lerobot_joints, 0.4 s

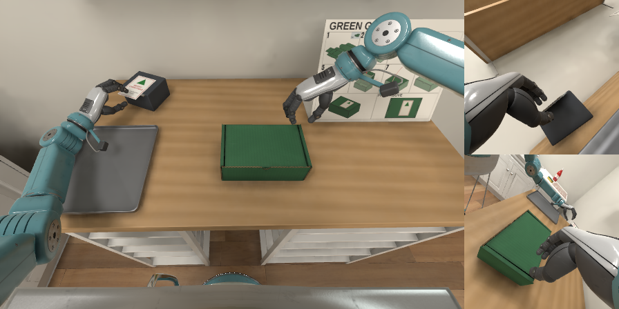R joints 85 46 -79 84 111 -69 -55, 511 -184 137, 0 0 -100, 4 100 0, 30, tips 15 24 125, 21 69 125, 4 70 125. L joints 34 24 4 53 125 -42 -105, 668 359 80, 80 -34 -50, -46 20 -87, 27, tips 15 -26 125, 21 -68 126, 4 -68 125. Torso joints 344. Base. Head 0 54. Camera 128 0 510, 58 0 -81, 0 -100 0
{"right_j1.pos": 84.7, "right_j2.pos": 45.7, "right_j3.pos": -79.0, "right_j4.pos": 84.4, "right_j5.pos": 111.3, "right_j6.pos": -69.1, "right_j7.pos": -54.8, "right_grip.pos": 31, "right_thumb_x.pos": 15.1, "right_thumb_y.pos": 24.3, "right_thumb_z.pos": 124.5, "right_index_x.pos": 21.0, "right_index_y.pos": 69.3, "right_index_z.pos": 125.4, "right_middle_x.pos": 4.2, "right_middle_y.pos": 69.6, "right_middle_z.pos": 125.4, "left_j1.pos": 34.1, "left_j2.pos": 24.4, "left_j3.pos": 4.0, "left_j4.pos": 52.9, "left_j5.pos": 125.2, "left_j6.pos": -42.1, "left_j7.pos": -105.1, "left_grip.pos": 29, "left_thumb_x.pos": 15.3, "left_thumb_y.pos": -25.6, "left_thumb_z.pos": 124.6, "left_index_x.pos": 20.9, "left_index_y.pos": -68.0, "left_index_z.pos": 125.6, "left_middle_x.pos": 4.3, "left_middle_y.pos": -68.2, "left_middle_z.pos": 125.1, "t1.pos": 344.4, "forward.pos": 0.0, "left.pos": 0.0, "turn_left.pos": 0.0, "pan.pos": 0.0, "tilt.pos": 54.4}

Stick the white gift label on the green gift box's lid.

{"right_j1.pos": 84.7, "right_j2.pos": 45.7, "right_j3.pos": -79.0, "right_j4.pos": 84.5, "right_j5.pos": 111.3, "right_j6.pos": -69.1, "right_j7.pos": -54.7, "right_grip.pos": 31, "right_thumb_x.pos": 15.0, "right_thumb_y.pos": 24.4, "right_thumb_z.pos": 124.5, "right_index_x.pos": 21.0, "right_index_y.pos": 69.3, "right_index_z.pos": 125.0, "right_middle_x.pos": 4.2, "right_middle_y.pos": 69.0, "right_middle_z.pos": 125.0, "left_j1.pos": 40.5, "left_j2.pos": 22.0, "left_j3.pos": 3.9, "left_j4.pos": 44.2, "left_j5.pos": 124.3, "left_j6.pos": -43.6, "left_j7.pos": -108.8, "left_grip.pos": 29, "left_thumb_x.pos": 15.3, "left_thumb_y.pos": -25.7, "left_thumb_z.pos": 124.6, "left_index_x.pos": 20.9, "left_index_y.pos": -67.8, "left_index_z.pos": 125.8, "left_middle_x.pos": 4.3, "left_middle_y.pos": -68.3, "left_middle_z.pos": 125.1, "t1.pos": 344.4, "forward.pos": -0.1, "left.pos": 0.0, "turn_left.pos": 0.0, "pan.pos": 0.0, "tilt.pos": 54.4}
